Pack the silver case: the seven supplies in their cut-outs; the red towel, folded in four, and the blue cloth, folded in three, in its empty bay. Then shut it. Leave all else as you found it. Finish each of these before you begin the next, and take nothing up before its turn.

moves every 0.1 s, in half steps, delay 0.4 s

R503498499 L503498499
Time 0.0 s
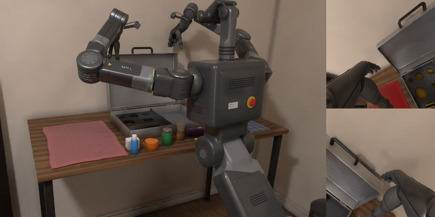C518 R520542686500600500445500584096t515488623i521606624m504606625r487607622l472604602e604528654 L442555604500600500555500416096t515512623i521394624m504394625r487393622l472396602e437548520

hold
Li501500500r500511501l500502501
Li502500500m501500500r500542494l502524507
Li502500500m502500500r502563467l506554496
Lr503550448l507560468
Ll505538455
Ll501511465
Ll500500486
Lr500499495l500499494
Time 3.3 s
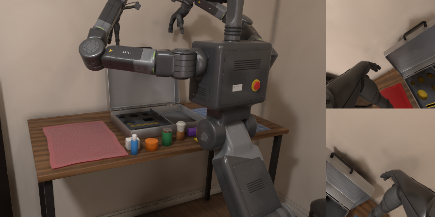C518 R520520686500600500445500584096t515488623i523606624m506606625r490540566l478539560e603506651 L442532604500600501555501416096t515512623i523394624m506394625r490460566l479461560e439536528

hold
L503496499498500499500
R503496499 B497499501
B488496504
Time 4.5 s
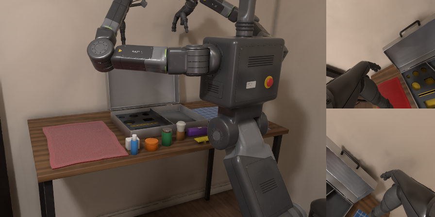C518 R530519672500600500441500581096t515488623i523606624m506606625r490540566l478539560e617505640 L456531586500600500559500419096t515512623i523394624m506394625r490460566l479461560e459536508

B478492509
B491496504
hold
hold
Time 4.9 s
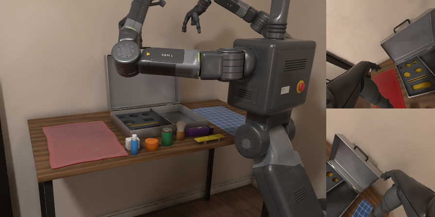C518 R542519656500600500437500578096t515488623i523606624m506606625r490540566l478539560e628505629 L473531566500600500563500422096t515512623i523394624m506394625r490460566l479461560e478537491

hold
hold
hold
hold
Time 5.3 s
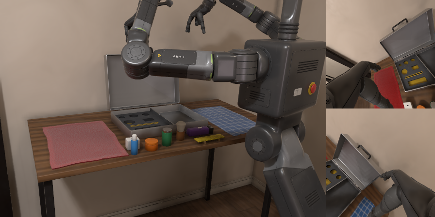C518 R543519654500600500436500577096t515488623i523606624m506606625r490540566l478539560e629505628 L475531564500600500564500423096t515512623i523394624m506394625r490460566l479461560e481537489

hold
hold
hold
hold
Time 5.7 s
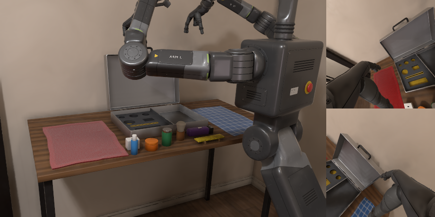C518 R543519654500600500436500577096t515488623i523606624m506606625r490540566l478539560e630505629 L475531563500600500564500423096t515512623i523394624m506394625r490460566l479461560e481537488

L515508500t500499500m500501500e500496491
L527520503502502501500t500497501i500502501m500503500e499494478
L545542511504504502500t500495502i500505502r500500499l500499499e500496471
L560562518504506502500t500496501r499500500e500512480
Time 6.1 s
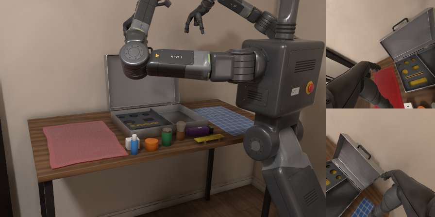C518 R543519654500600500436500577096t515488623i523606624m506606625r490540566l478539560e630505629 L475531564500600500564500423096t515512623i523394624m506394625r490460566l479461560e481537489

L571576523504508502500t500496501i500502500r499500500e501528494
L575582523502508501500t500489502i500504501m500505501r500500499l501500499e500538500
L577582524504508502500t500498500i501502500m500505500r501500500l501500501
L580584522504508502500t500494501i500503501r500500499l501500500
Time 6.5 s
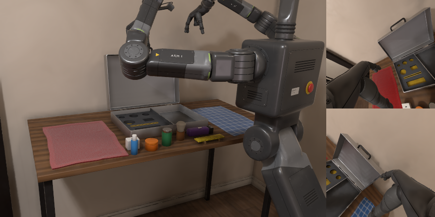C518 R543519654500600500436500577096t515488623i523606624m506606625r490540566l478539560e630505629 L481537565499600501563501422096t515508624i523398625m506396625r490460566l478461559e481537484

L580584522504508502500t500483501i500508501m500508500r500500498l500500498
L578582522504510502500t500499499i500502499m500503500r500500501l500500501
L578584522504510502500m500503500
L577584524504508502500t500507498i500499498m500503499
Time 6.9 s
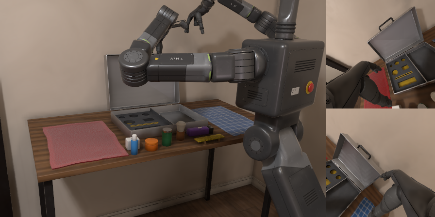C518 R543519654500600500436500577096t515488623i523606624m506606625r490540566l478539560e630505629 L496555570498600503558504419086t515502625i524402626m506401626r490460566l479461559e481544485

L577582524504508502500t500501500i500503500m500503500
L577582524503508503500t500496500i500502500r500500499l500500499
L578582522503508503500t501482500i500509501m500508500r500500497l500500498e522550545
L578582522504508502500t500497500i500504500m501505500r500500499l500501500e524550544
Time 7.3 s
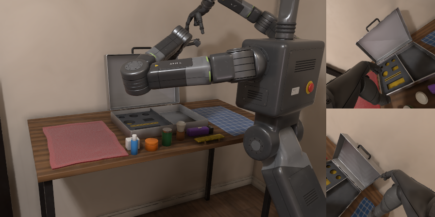C518 R543519654500600500436500577096t515488623i523606624m506606625r490540566l478539560e630505629 L511572575497600506553507415079t515499625i524405626m506406625r490460566l479461560e483554491

L578582522504508502500t500500499i500504500r500500501l500500501
L578584522504508502500t499498500i500500499m500502500r500500501l500500501
L576584521504508502500t501483498i500506500m500508499r500500499l500499498
L575584523504508502500t500497500i500503500m500504500r500500501l501500500
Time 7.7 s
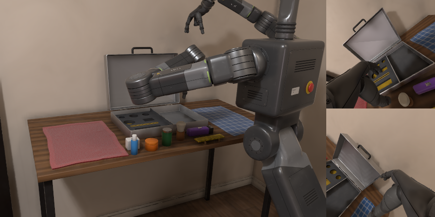C518 R543519654500600500436500577096t515488623i523606624m506606625r490540566l478539560e630505629 L526589580496600508548509413062t516489625i523411626m506412625r490460565l479461559e487565501

L568582519504508502500t500499500i500503500m500502500r500500501e542550530
L559578515504506502500t499507501i500502500e537542521
L538562508504504502500t500504500
L518544504502502501500
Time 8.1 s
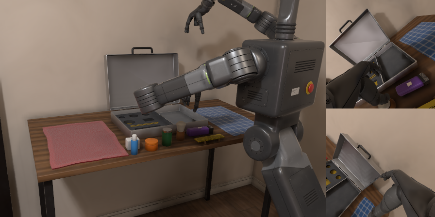C518 R543519654500600500436500577096t515488623i523606624m506606625r490540566l478539560e630505628 L542607585495599511543512410050t516482624i523416625m506418625r490460565l478461559e496577509

L504522500
hold
L499498497
hold
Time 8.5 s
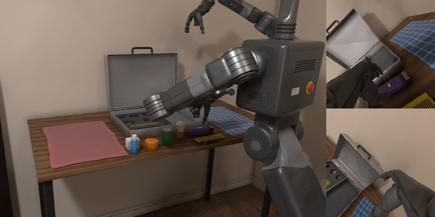C518 R543519654500600500436500577096t515488623i523606624m506606625r490540566l478539560e630505628 L552621589494599513539514409055t515488625i523418625m506418625r490460566l479461560e502584511

hold
hold
hold
L501496498
L502496496
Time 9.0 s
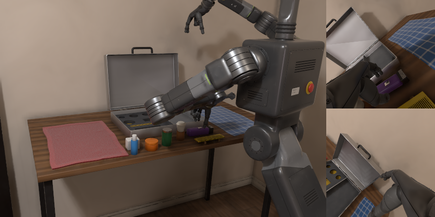C518 R543519654500600500436500577096t515488623i523606624m506606625r490540566l478539560e630505629 L552623589494599513539514409055t515488624i523418626m506418625r490460566l479461560e502585511

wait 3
L499510497
L499524497
L499534497
L501536498
L501534498
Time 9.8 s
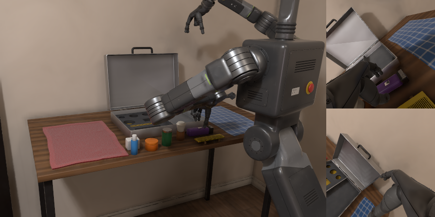C518 R543519654500600500436500577096t515488623i523606624m506606625r490540566l478539560e630505629 L552623589494599513539514409055t515488624i523418626m506418625r490460566l479461560e502585511

L501526498t500497500i500503500m500502500
L501514498496502498500t500494500r500500499l500500499
L502502496491502496500t500488499i500505499m500505499r500500497l500500498e494490508
L502494496487500494500t501484498i500507499m500507499l500500497
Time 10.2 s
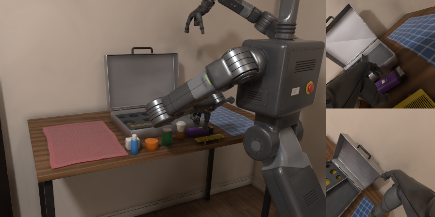C518 R543519654500600500436500577096t515488623i523606624m506606625r490540566l478539560e630505629 L552630588494599513539514409055t515488624i523418626m506418625r490460566l479461560e503588508

L501492498487500494500m500506499r500500497
L499494502489500495500t501490498i500505500m500505499r500500497l501500497
L498494504489500495500t499508501i500501501m500501501r500500502l500500502
L499496502t499509502r500500502
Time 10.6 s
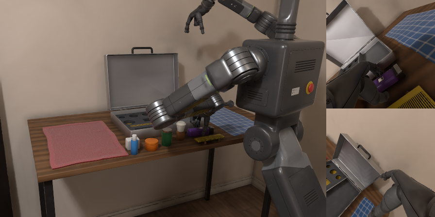C518 R543519654500600500436500577096t515488623i523606624m506606625r490540566l478539560e630505629 L552633588496600509539510408043t515480624i523422625m506422625r490460564l479461558e503587509

Lt499510501
Lt500503501r500500502l500500502
Lt500496500i500504500m500503500l500500501
Lt500493500i500506500m500505500
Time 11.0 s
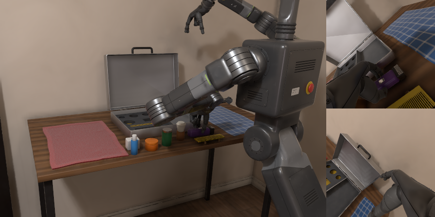C518 R543519654500600500436500577096t515488623i523606624m506606625r490540566l478539560e630505628 L552632588500600501539501408036t515477624i524426625m506426625r490460563l479461557e503585512

Lt500493500i500506500m500505500
Lt500494500i500501500m500505500
Lt500495499i500504499m500502499
Lt501487497i499508498m500505498r500499498l500500498
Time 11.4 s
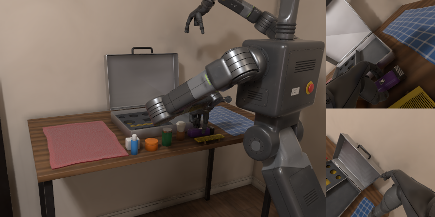C518 R543519654500600500436500577096t515488623i523606624m506606625r490540566l478539560e630505628 L552632588500600500539500408038t515480625i524427626m506427625r490460566l479461560e503585512

Lt502479494i499512497m499509497r500500497l501500497
Lt502478494i499512497m499510497
Lt502477494i499513497m499511497r500500497l501499497
Lr500500497
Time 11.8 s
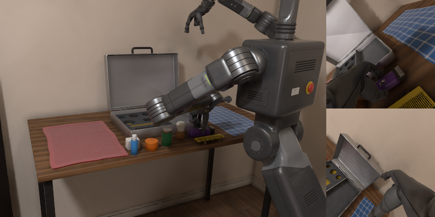C518 R543519654500600500436500577096t515488623i523606624m506606625r490540566l478539560e630505628 L552632588500600500539500408032t515477625i524430626m506430625r490460566l479461559e503585512

L501494498l500500498
L501484498t502477493m500510496r499500497l500500498
L498468499
L496442500r500499497l500499498
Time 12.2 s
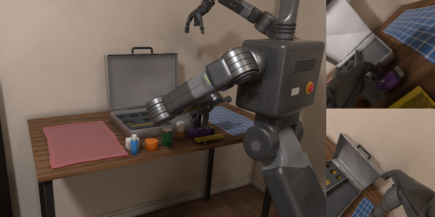C518 R543519654500600500436500577096t515488623i523606624m506606625r490540566l478539560e630505628 L552632588500600500539500408031t515477625i524431626m506431625r491460561l479460555e503585512

L489418504e483464519
L469410510503498499500e475452513
L445418519504498500500r499499499l500499498
L422442527504498500500
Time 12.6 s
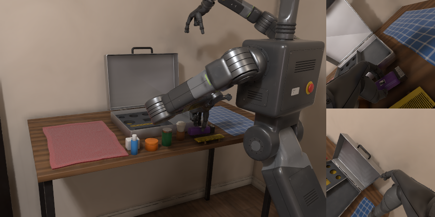C518 R543519654500600500436500577096t515488623i523606624m506606625r490540566l478539560e630505628 L551627588500600500539500408031t515476625i524431626m506431625r490460559l479460553e502584512

L408466534507498499500
L400484537509496500500r500499499
L397494535509496500500
L396498526509496500500e478478462
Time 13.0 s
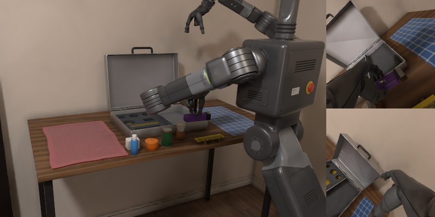C518 R543519654500600500436500577096t515488623i523606624m506606625r490540566l478539560e630505629 L542611592500600502540502408031t515476624i524431626m506431625r490458557l478459551e496575512

L395496514509496500500
L396496493509498500500
L396498473511498500500
L402502454509496500500
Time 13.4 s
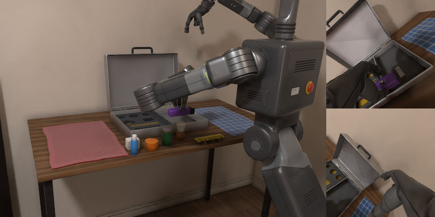C518 R543519654500600500436500577096t515488623i523606624m506606625r490540566l478539560e630505629 L521610600501600508542507410031t515476624i524431626m506431625r490458556l478458551e491570505

L409506444509496500500
L430528451507498499500
L448548464506498501500e500500452
L474550480t504477494i498513497r500499500
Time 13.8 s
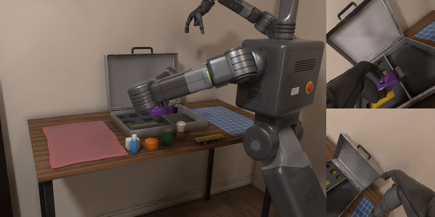C518 R543519654500600500436500577096t515488623i523606624m506606625r490540566l478539560e630505629 L500610596501599514544512411031t515476624i524431626m506431625r490458556l478458551e487567491

L493536492
L501518498
hold
L503498499
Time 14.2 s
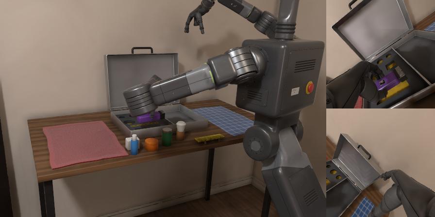C518 R543519654500600500436500577096t515488623i523606624m506606625r490540566l478539560e630505629 L488618588501598518545516412031t515476625i524431626m506431625r490458556l478458551e486567480

hold
hold
hold
hold
L504496500
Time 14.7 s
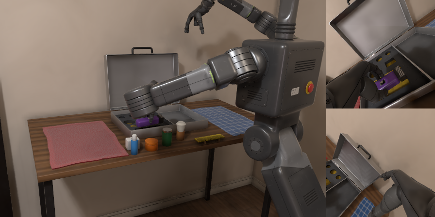C518 R543519654500600500436500577096t515488623i523606624m506606625r490540566l478539560e630505629 L488621588501598518545516412031t516477625i524431626m506431625r490457556l478458551e487568480

hold
hold
Lt502477493i498513496
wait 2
L500500500501502498500
L500504500502504496500
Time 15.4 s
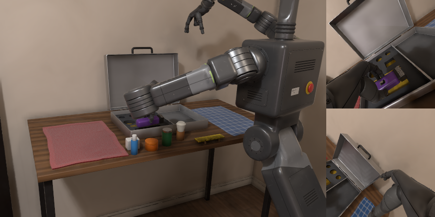C518 R543519654500600500436500577096t515488623i523606624m506606625r490540566l478539560e630505629 L488621588501598518545516412031t516477625i524431626m506431625r490457556l478458551e487568480

L498508499502504496500
R503498499 L500508500502502496500
L500508500
L503508499
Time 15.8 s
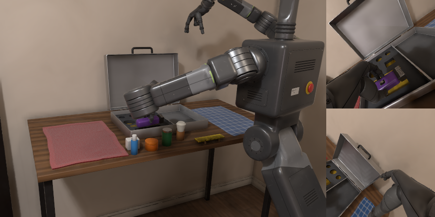C518 R543519654500600500436500577096t515488623i523606624m506606625r490540566l478539560e630505629 L488621588502598518545516412031t515477624i523431626m506431625r490457556l478458551e487568480

L500504496
L500500491
L499496488
L500498489
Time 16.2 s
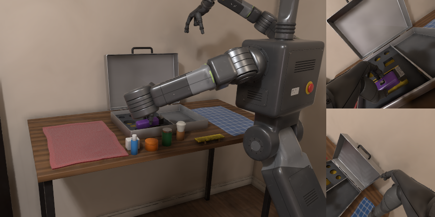C518 R543519654500600500436500577096t515488623i523606624m506606625r490540566l478539560e630505629 L488623588504598519544515411031t515477624i523431626m506431625r490457556l478458551e487569480

L500502496494502499500
L501506503486502496500
L501508507484500497500
L502510505484500502500t501478494m500510497
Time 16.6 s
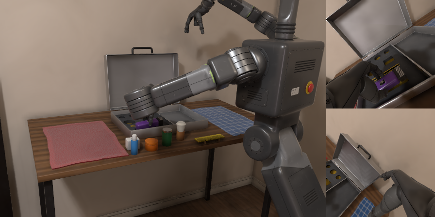C518 R543519654500600500436500577096t515488623i523606624m506606625r490540566l478539560e630505629 L487624587504598519544515411031t515477624i523431626m506431625r490457556l478458551e487568478

L505508504486500502500
L505508504486500502500
L505508504490500502500
L504510502495500502500
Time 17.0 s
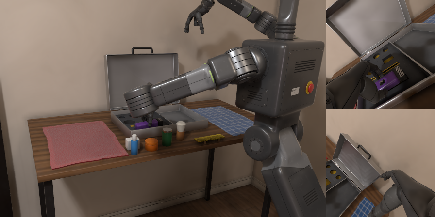C518 R543519654500600500436500577096t515488623i523606624m506606625r490540566l478539560e630505629 L487626587505599511543508410031t515476624i523431626m506431625r490457556l478458551e487568483

L504508502497500501500
L504508502497500501500
L504504502
hold
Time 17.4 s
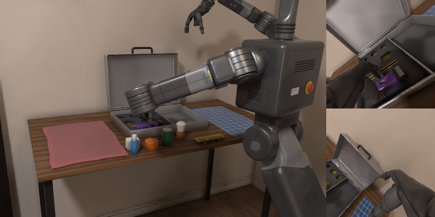C518 R543519654500600500436500577096t515488623i523606624m506606625r490540566l478539560e630505629 L487628588504600503543501410031t515476624i523431626m507431625r490457556l478458551e487568487

hold
L501498498t501482495i499510497m500508497
Lt500493499i500504499m500503499
Lt500501500i500499500m500499500
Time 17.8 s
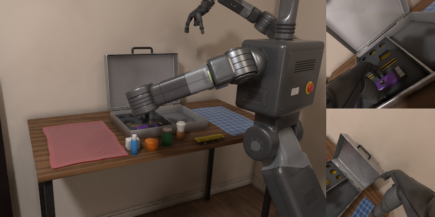C518 R543519654500600500436500577096t515488623i523606624m506606625r490540566l478539560e630505629 L488630589503600501544500410031t515476624i523431626m507431625r490457556l478458551e487569488

Lt500501500i500499500m500499500
Lt500501500i500498500m500498500
Lt500502500i500498500m500498500
Lt500504500i500496500m500496500
Lm500498500
Lt500502500i500498500r500501502l500501501
hold
Ll500500501
